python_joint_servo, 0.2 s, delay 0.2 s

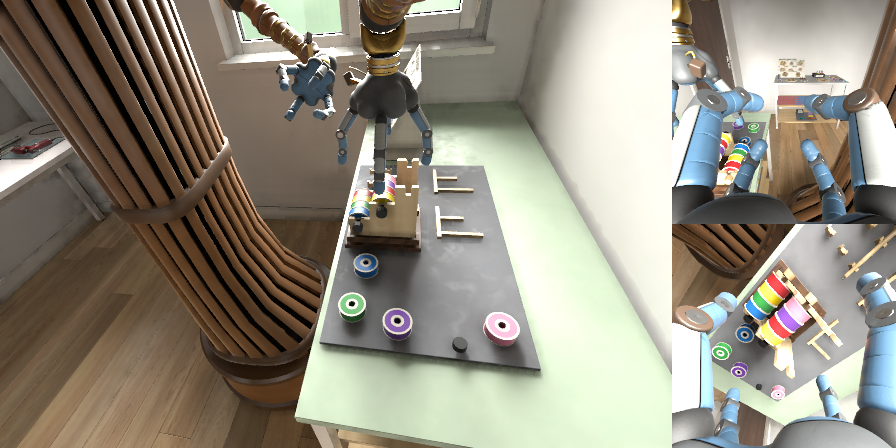R joints 33 79 -119 124 64 -73 100, 453 -56 232, -1 0 -100, 100 -5 -1, 164, tips 0 -93 183, 121 0 174, 0 91 183, -121 0 174. L joints -66 -60 32 120 134 -60 18, 244 106 307, -5 -100 0, -71 4 70, 80, tips 0 50 179, 50 0 178, 0 -50 179, -50 0 179. Torso joints 541. Base. Camera 470 -690 602, -17 73 -66, 99 13 -11
right.servo_j([0.584, 1.372, -2.075, 2.158, 1.112, -1.280, 1.740])
right.gripper.move(0.164)
right.move_thumb(0.000, -0.093, 0.183)
right.move_index(0.121, 0.000, 0.174)
right.move_middle(0.000, 0.091, 0.183)
right.move_ring(-0.121, 0.000, 0.174)
left.servo_j([-1.148, -1.043, 0.550, 2.087, 2.337, -1.042, 0.307])
left.gripper.move(0.080)
left.move_thumb(0.000, 0.050, 0.179)
left.move_index(0.050, 0.000, 0.178)
left.move_middle(0.000, -0.050, 0.179)
left.move_ring(-0.050, 0.000, 0.179)
torso.move(0.541)
base.move(0.000, 0.000, 0.000)

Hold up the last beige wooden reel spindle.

right.gripper.move(0.195)
right.move_thumb(0.000, -0.111, 0.180)
right.move_index(0.109, 0.000, 0.179)
right.move_middle(0.000, 0.110, 0.179)
right.move_ring(-0.110, 0.000, 0.179)
